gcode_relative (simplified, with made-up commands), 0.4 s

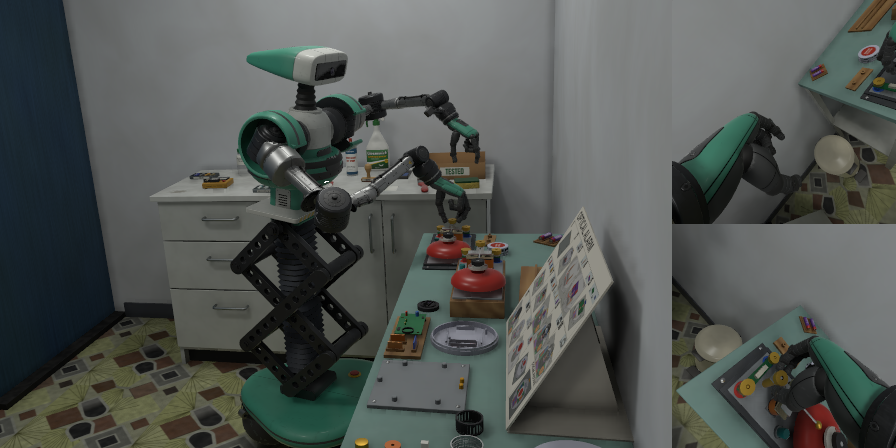R 485 63 76, -1 -1 -100, 85 52 -1, 24, tips 15 28 124, 24 66 125, 7 68 125, -10 40 63, -21 40 56. L 433 363 194, 1 0 -100, -100 9 -1, 41, tips 15 -9 125, 15 -85 126, 6 -43 74, -10 -40 66, -21 -39 59. Base. Camera 1156 -1819 648, -47 84 -28, 88 47 -7

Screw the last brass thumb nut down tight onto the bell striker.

T1 G91 G1 X0.3 Y-0.1 Z0.7 A0.4 B-0.3 C29.0 S4.6
T1 M100 (thumb) 1.0 7.3 -1.5
T1 M100 (index) -1.1 -2.2 -0.9
T1 M100 (middle) -1.0 -2.4 -1.0
T1 M100 (ring) 0.1 0.4 0.4
T1 M100 (little) 0.1 0.5 0.3
T2 G91 G1 X0.0 Y0.0 Z0.0 A0.0 B0.0 C0.0 S40.4
